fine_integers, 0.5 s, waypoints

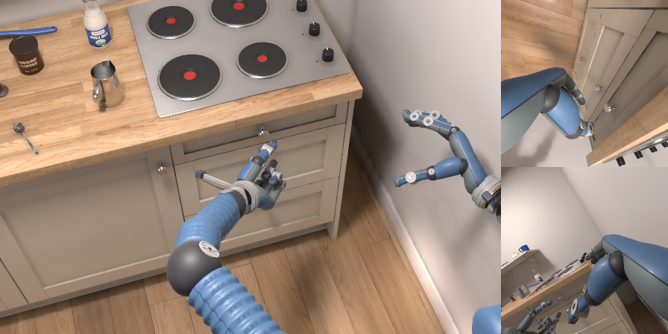R 765 -165 939, 55 79 -26, 82 -45 35, 154, tips 26 -17 196, 37 167 199, 7 168 200, -22 168 194. L 948 155 804, 72 -70 2, 0 3 100, 38, tips 27 -31 198, 27 -119 199, 11 -70 120, -18 -65 107. Camera -229 519 2385, 59 -15 -80, -29 -96 -3
76528,-16514,93865,-17627,-13911,-16482,15360,2631,-1732,19637,3710,16702,19851,696,16783,19960,-2207,16841,19372,94841,15548,80380,14526,6317,6172,3758,2672,-3108,19778,2653,-11906,19947,1071,-7007,11961,-1823,-6461,10651

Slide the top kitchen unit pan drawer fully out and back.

76586,-16506,93830,-17649,-13903,-16488,15360,2630,-1731,19637,3712,16702,19851,695,16783,19960,-2208,16840,19372,91979,15407,80914,14511,6234,5975,3729,2628,-3062,19777,2628,-11804,19937,1064,-7025,11993,-1824,-6492,10648
